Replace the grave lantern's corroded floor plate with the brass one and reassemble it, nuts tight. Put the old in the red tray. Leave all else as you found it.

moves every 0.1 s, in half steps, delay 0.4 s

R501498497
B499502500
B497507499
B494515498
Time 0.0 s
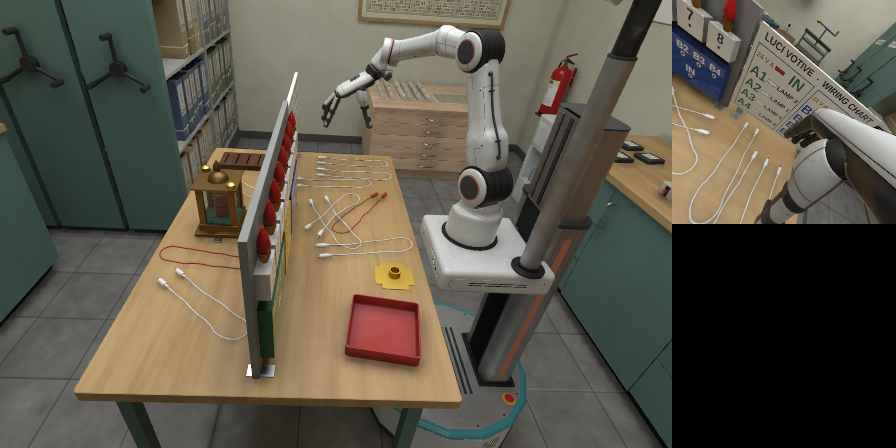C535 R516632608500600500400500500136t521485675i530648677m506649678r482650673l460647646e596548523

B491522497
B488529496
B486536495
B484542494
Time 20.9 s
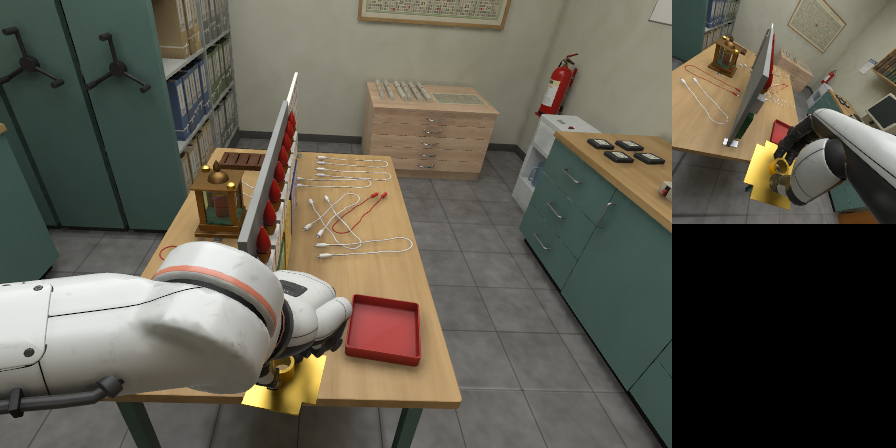C535 R482612328500600506537494593024t522542677i534587678m509587678r486561579l469559572e383542252

B497525487
B498517491
B499510495
B500504497
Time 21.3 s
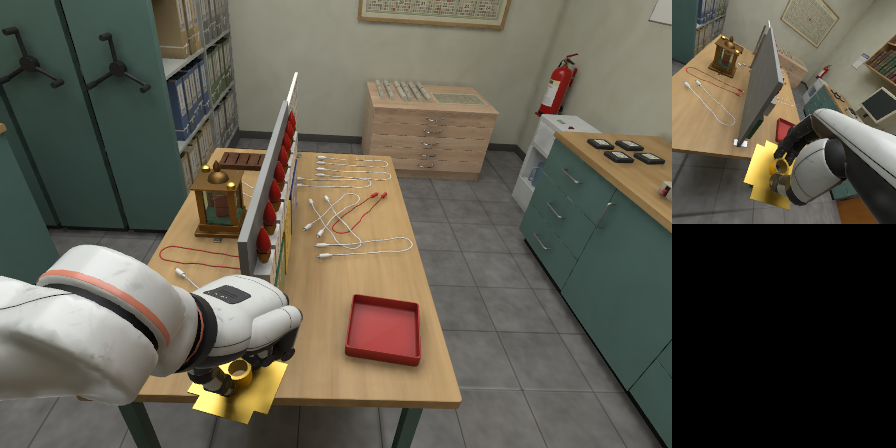C535 R469612326501600506543494590024t522542677i534587678m509587678r486561579l469559572e364542257

B500506495
B500513490
B500522483
B501530477
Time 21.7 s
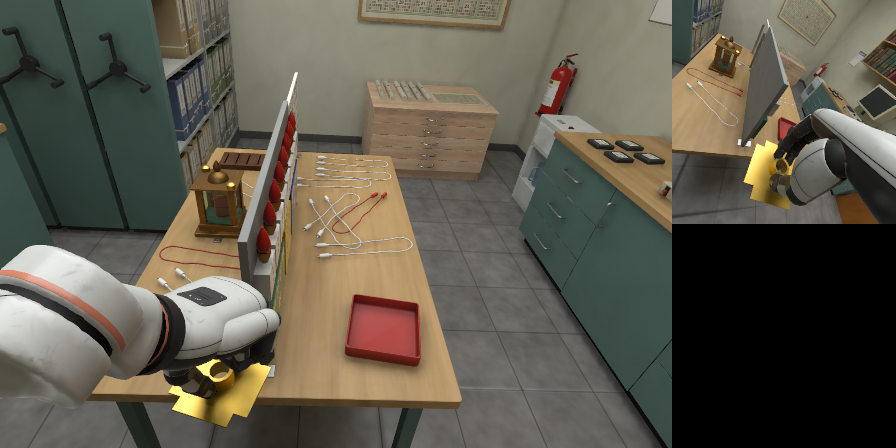C535 R465612325501600506545494589024t522542677i534587678m509587678r486561579l469559572e356542259

B502538472
B502545466
B503551461
B503555457
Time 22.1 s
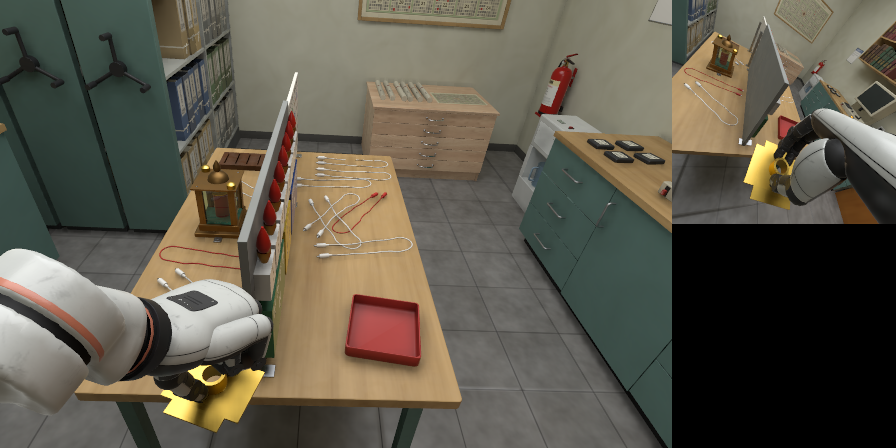C535 R462612324501600506549494587024t522542677i534587678m509587678r486561579l469559572e351542262

B503560454
B504564451
B505567449
B505569447
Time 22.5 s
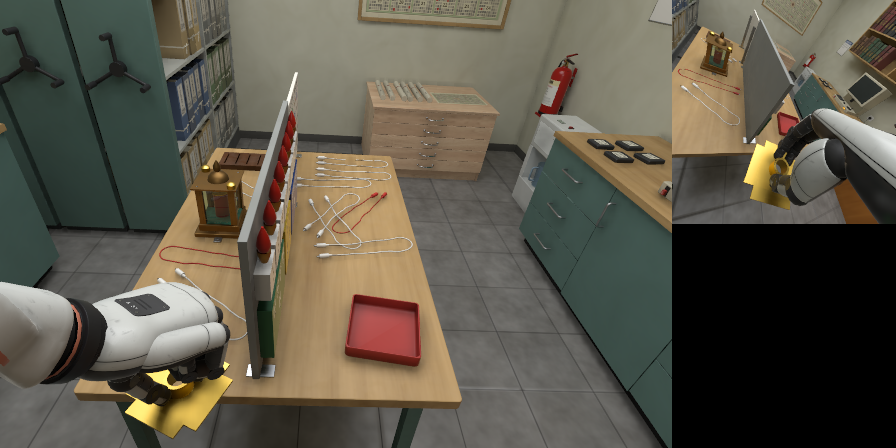C535 R450612322501600506558494581024t522542677i534587678m509587678r486561579l469559572e335542272

B504570446
B504569446
B504568447
B504567449
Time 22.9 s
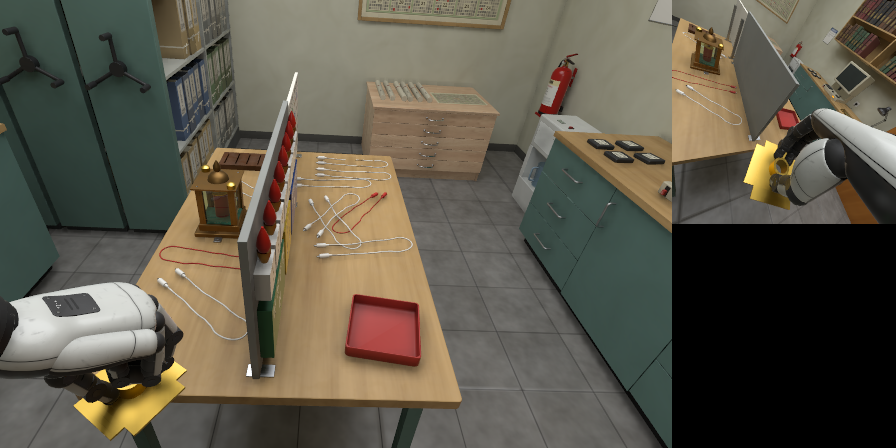C535 R435612322502600506570494572024t522542677i534587678m509587678r486561579l469559572e314542289

B504564451
B504559454
B503555457
B502549462
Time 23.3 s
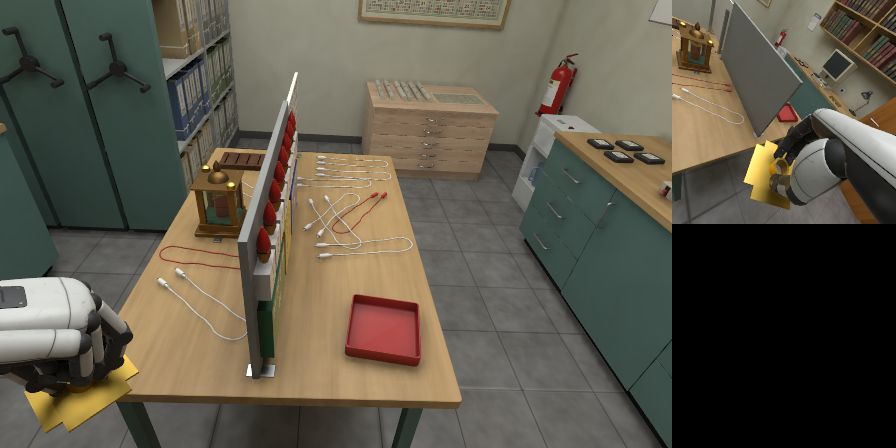C535 R419612323503600506580494559024t522542677i534587678m509587678r486561579l469559572e294542311

B502543467
B502536472
B501529478
B501521484
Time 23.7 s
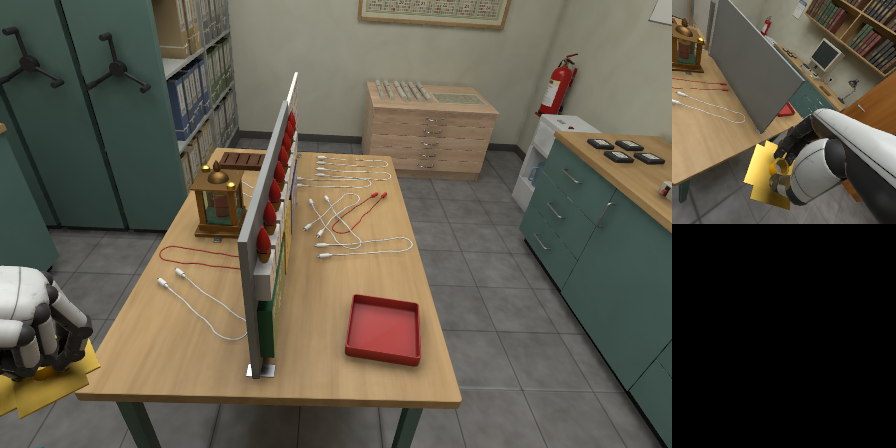C535 R406612327504600505588494548024t522542677i534587678m509587678r486561580l469559572e280542333

B500513490
hold
hold
hold
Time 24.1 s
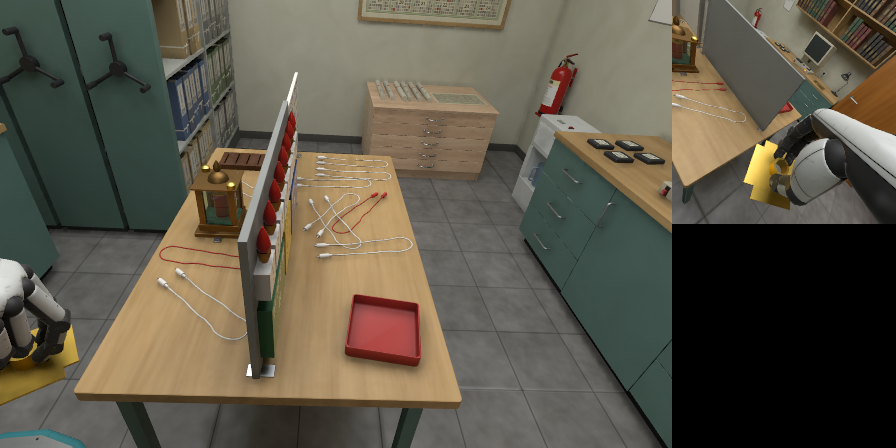C535 R398612331505600504591494541024t522542677i534587678m509587678r486561579l469559572e273542347

hold
hold
B500502499
B500507497
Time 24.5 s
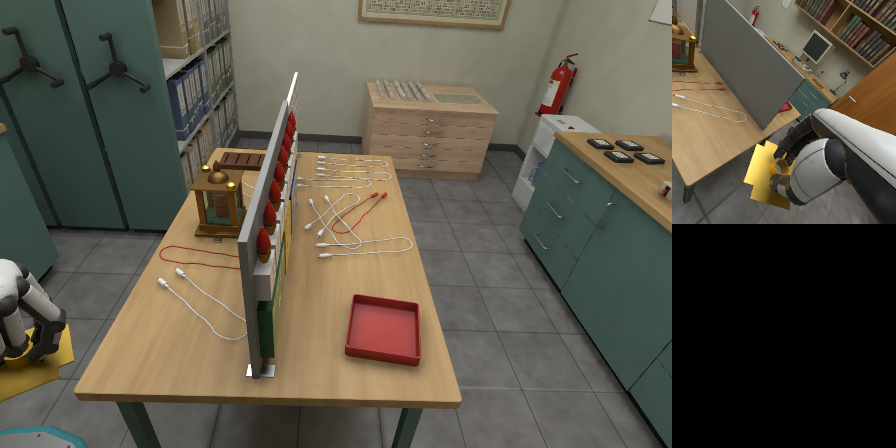C535 R397612331505600504592494540024t522542677i534587678m509587678r486561579l469559572e272542350

B501514494
B502521491
B502528489
B502535486
B503540483
